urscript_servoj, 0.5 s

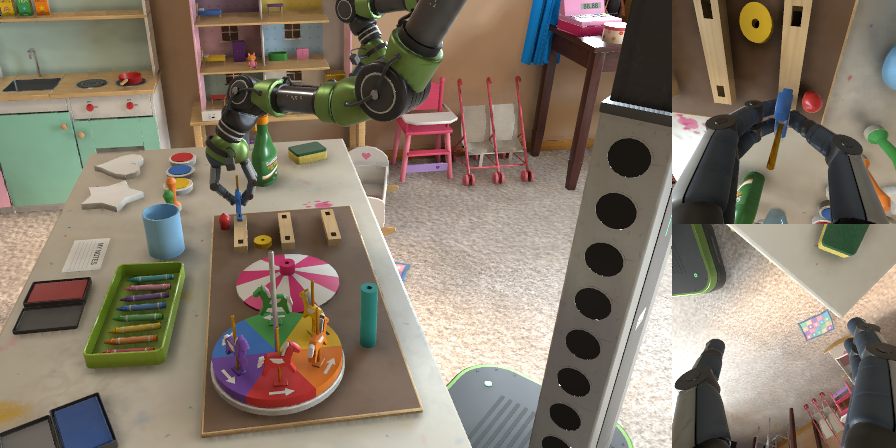R joints 2 49 28 -1 -116 -2, 651 -240 176, 2 0 -100, 100 0 2, 126, tips 0 -75 146, 12 74 147, -12 74 147. L joints 4 21 62 -27 -60 -127, 617 292 82, -7 -8 -99, 66 74 -11, 6, tips 0 11 145, 12 -12 147, -12 -13 146. Torso joints 748. Base. Camera -336 1076 707, 56 -66 -50, -76 -65 0
servoj([0.0293, 0.8572, 0.4970, -0.0225, -2.0309, -0.0320]) # right
rq_move(0) # right
set_thumb([0.000, -0.075, 0.146]) # right
set_index([0.012, 0.074, 0.147]) # right
set_middle([-0.012, 0.074, 0.147]) # right
servoj([0.0724, 0.3622, 1.0882, -0.4653, -1.0483, -2.2150]) # left
rq_move(242) # left
set_thumb([0.000, 0.011, 0.145]) # left
set_index([0.012, -0.012, 0.147]) # left
set_middle([-0.012, -0.013, 0.146]) # left
set_torso([0.748])
set_base([0.000, 0.000, 0.0000])

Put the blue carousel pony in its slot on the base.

servoj([0.0776, 0.3499, 1.1884, -0.4687, -1.1726, -2.1789]) # left
rq_move(255) # left
set_thumb([0.000, -0.009, 0.135]) # left
set_index([0.012, 0.005, 0.139]) # left
set_middle([-0.012, 0.002, 0.140]) # left
set_base([0.000, 0.000, -0.0003])
